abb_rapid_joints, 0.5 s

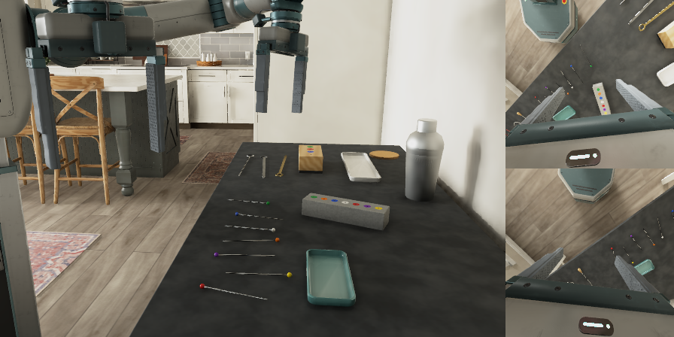R joints 94 0 -78 79 92 -102 80, 592 114 236, 0 0 -100, 0 100 0, 128. L joints 25 101 -18 109 107 -90 28, 418 577 232, 5 -11 -99, -21 97 -12, 128. Torso joints 728. Camera 1144 -93 369, -75 61 -27, 63 78 0
T_ROB_R: MoveAbsJ [94.4,-0.1,-78.1,78.8,92.0,-102.4,79.6], vmax, fine, tool0;
T_ROB_R: g_MoveTo 128.0;
T_ROB_L: MoveAbsJ [25.4,100.6,-17.7,109.1,106.9,-89.6,28.2], vmax, fine, tool0;
T_ROB_L: g_MoveTo 128.0;
Set_torso [728.1];

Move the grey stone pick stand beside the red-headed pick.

T_ROB_R: MoveAbsJ [94.5,-0.1,-78.1,78.8,92.1,-102.5,79.6], vmax, fine, tool0;
T_ROB_L: MoveAbsJ [38.7,94.0,-32.6,101.8,103.6,-90.1,28.3], vmax, fine, tool0;
